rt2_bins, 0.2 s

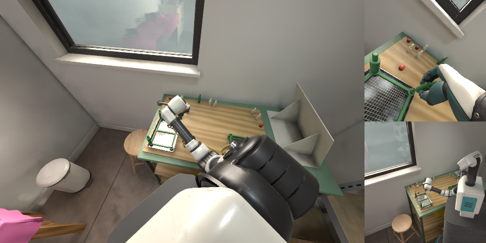R 456 -382 103, -1 0 -100, 58 -81 0, 12, tips 15 32 124, 24 60 125, 6 59 126, -10 43 56, -22 42 51. Base. Head -40 52. Camera 53 -52 705, 47 -40 -79, -64 -77 0

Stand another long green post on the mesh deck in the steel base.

0 130 136 126 129 128 129 255 128 128 128 128 128 128 128 128 128 128 128 128 128 128 128 128 128 128 128 128
